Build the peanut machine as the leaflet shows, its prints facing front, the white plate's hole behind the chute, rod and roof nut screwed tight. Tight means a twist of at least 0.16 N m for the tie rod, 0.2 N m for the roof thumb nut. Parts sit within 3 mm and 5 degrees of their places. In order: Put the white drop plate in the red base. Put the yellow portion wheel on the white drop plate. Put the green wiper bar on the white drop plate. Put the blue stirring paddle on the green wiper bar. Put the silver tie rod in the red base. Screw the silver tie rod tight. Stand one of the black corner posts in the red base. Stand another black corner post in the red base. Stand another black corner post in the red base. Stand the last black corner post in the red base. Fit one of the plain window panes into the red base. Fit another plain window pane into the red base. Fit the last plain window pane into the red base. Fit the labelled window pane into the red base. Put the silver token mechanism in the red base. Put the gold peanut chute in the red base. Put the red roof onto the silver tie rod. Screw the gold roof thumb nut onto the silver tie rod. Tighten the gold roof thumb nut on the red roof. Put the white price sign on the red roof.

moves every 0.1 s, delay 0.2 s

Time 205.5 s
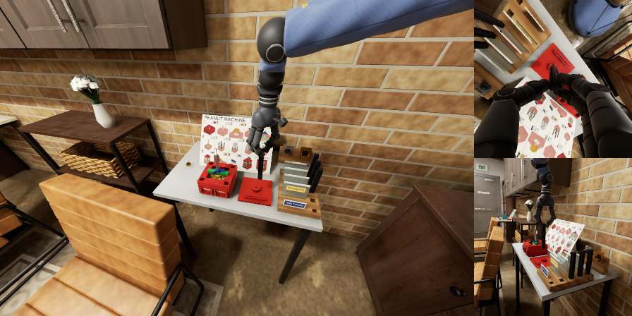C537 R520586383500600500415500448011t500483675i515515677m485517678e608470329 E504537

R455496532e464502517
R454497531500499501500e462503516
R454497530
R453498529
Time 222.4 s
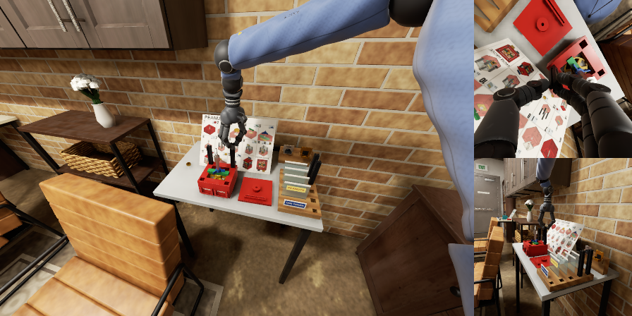C537 R495600407499600499417499444011t500482676i515515677m485517678e580482347 E504537

R499511501i500494498
Rm500491497
R499504500t500511496i500493497m500490496
Rt500513495i500491497m500488496
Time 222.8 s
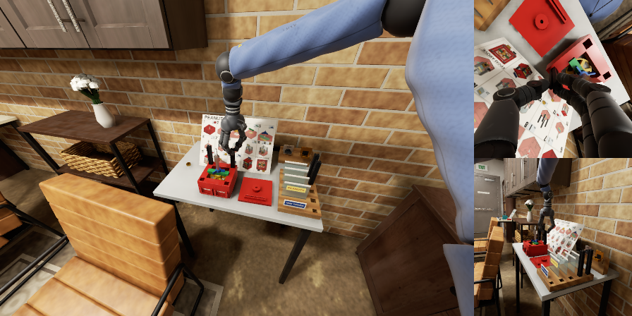C537 R495604407499600499417499444011t500482676i515515677m485517678e580484348 E504537

Rt500515494i500490496m500487495
Rt500512495i500492497m500489496
Rt500504499i500497499m500496499
Rt500499500i500501500m500501500
Rt500498500i500502500m500502500
Rt500497500i500503500m500503500
Rt500496500i500504500m500504500
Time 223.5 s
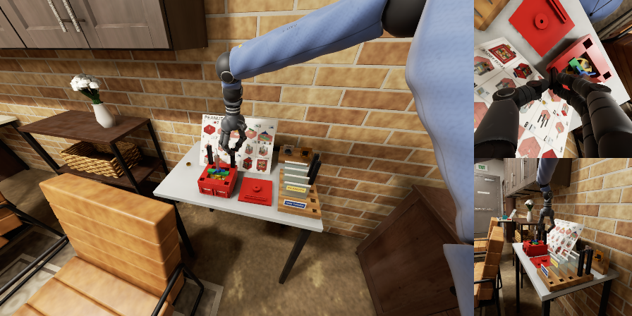C537 R495604407499600500417499444014t500480676i515516677m485518678e580484348 E504537

R499499501t500492500i500509501m500508500
R499488501t500494500
R501476500m500504500
R514472498
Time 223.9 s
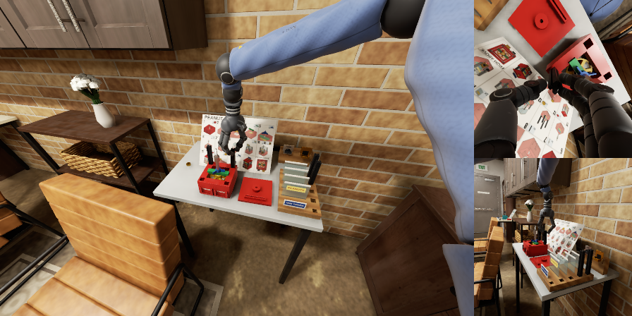C537 R495604407499600499417498444026t500474676i515522677m485524678e580483348 E504537

R529475496e532483481
R542485494500501500500e542487479
R548494493e548494480
R551501492e549499481
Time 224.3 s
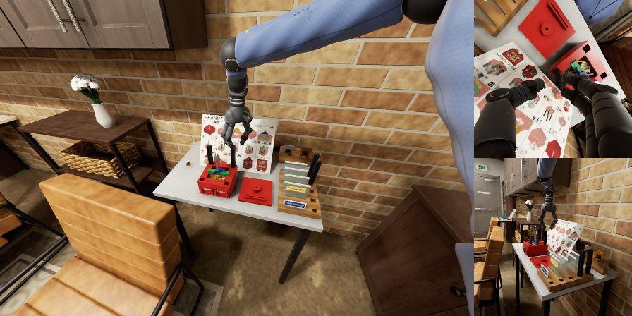C537 R507592405498600500417499445031t500473676i515526678m485526678e590477341 E504537

R551503492500501499500e548500480
R550505491e547502479
R550505490e546503478
R549505491500501499500e545504477
